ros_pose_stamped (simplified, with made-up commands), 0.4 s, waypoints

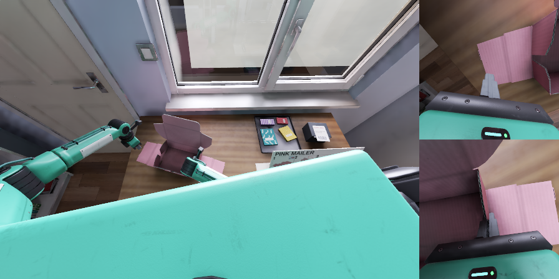R 435 -12 18, 36 -19 -91, -47 -88 0, 2. L 597 318 74, 0 -3 -100, -80 -60 2, 0. Base. Head -12 60. Camera 117 -12 864, 49 -11 -87, -21 -98 0
right_pose: {position: {x: 0.4352, y: -0.0120, z: 0.0179}, orientation: {x: 0.949, y: -0.237, z: 0.202, w: 0.049}}
right_gripper: {position: 0.0024}
left_pose: {position: {x: 0.5967, y: 0.3180, z: 0.0739}, orientation: {x: 0.894, y: -0.448, z: 0.008, w: 0.012}}
left_gripper: {position: 0.0000}
base: {forward: 0.0000, left: 0.0000, turn_left: 0.000}
head: {pan: -0.211, tilt: 1.049}

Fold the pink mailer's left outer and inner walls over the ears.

right_pose: {position: {x: 0.4346, y: -0.0145, z: 0.0057}, orientation: {x: 0.949, y: -0.235, z: 0.203, w: 0.050}}
right_gripper: {position: 0.0000}
left_pose: {position: {x: 0.6204, y: 0.3467, z: 0.0310}, orientation: {x: 0.968, y: -0.252, z: -0.004, w: -0.001}}
left_gripper: {position: 0.0001}
base: {forward: 0.0001, left: 0.0002, turn_left: 0.001}
head: {pan: -0.206, tilt: 1.044}
